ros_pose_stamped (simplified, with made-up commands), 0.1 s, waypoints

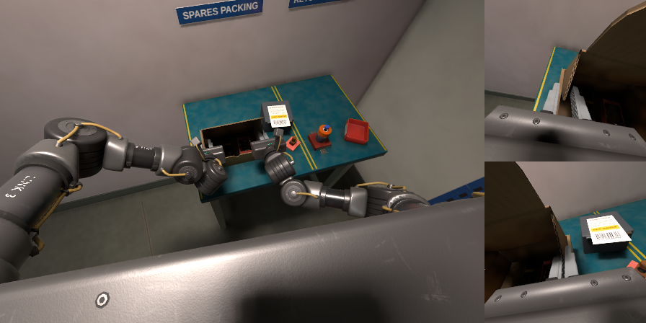R 578 -161 103, 94 7 -33, 7 -100 0, 2. L 562 47 105, 89 7 -46, 8 -100 0, 22. Base. Camera 115 -13 742, 48 -8 -87, -17 -99 0
right_pose: {position: {x: 0.5784, y: -0.1611, z: 0.1035}, orientation: {x: -0.815, y: -0.028, z: -0.579, w: 0.022}}
right_gripper: {position: 0.0021}
left_pose: {position: {x: 0.5618, y: 0.0470, z: 0.1050}, orientation: {x: -0.854, y: -0.034, z: -0.519, w: 0.018}}
left_gripper: {position: 0.0222}
base: {forward: 0.0000, left: 0.0000, turn_left: 0.000}

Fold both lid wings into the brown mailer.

right_pose: {position: {x: 0.5783, y: -0.1596, z: 0.1027}, orientation: {x: -0.814, y: -0.028, z: -0.579, w: 0.021}}
right_gripper: {position: 0.0000}
left_pose: {position: {x: 0.5619, y: 0.0481, z: 0.1045}, orientation: {x: -0.855, y: -0.034, z: -0.517, w: 0.019}}
base: {forward: 0.0001, left: 0.0000, turn_left: 0.000}
